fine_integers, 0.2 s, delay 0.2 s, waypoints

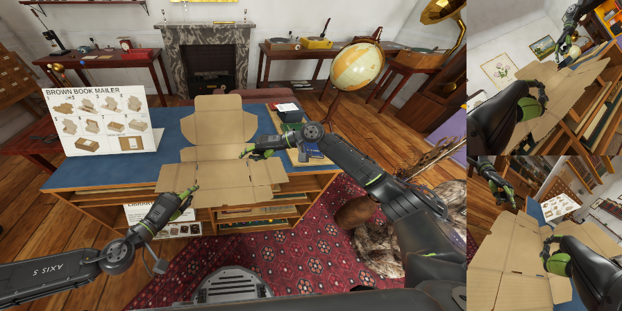R 492 -121 936, 8 27 -96, 31 91 29, 0, tips 33 77 95, 28 109 121, 5 40 64, -10 38 59, -22 37 55. L 358 140 882, 55 -34 -76, -65 40 -65, 0, tips 32 -78 94, 29 -110 121, 6 -40 64, -10 -38 59, -22 -37 54. Base. Head -4 47. Camera 93 -2 1393, 68 -5 -73, -7 -100 0
49236,-12126,93561,4987,30338,4464,0,3267,7750,9457,2850,10948,12097,521,4045,6365,-1000,3768,5878,-2185,3728,5479,35760,14034,88220,-13046,23291,-8596,0,3226,-7838,9448,2906,-10980,12120,554,-4002,6412,-958,-3750,5904,-2193,-3732,5436,0,0,0,-683,8195

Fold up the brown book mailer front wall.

49844,-12383,93203,5103,30391,4551,0,3272,7704,9515,2853,10952,12093,523,4047,6357,-1001,3749,5961,-2223,3706,5508,36353,13789,88033,-13140,23300,-8514,0,3315,-7835,9426,2914,-10984,12117,550,-3979,6393,-956,-3733,5881,-2154,-3760,5409,-1106,191,245,-586,8156
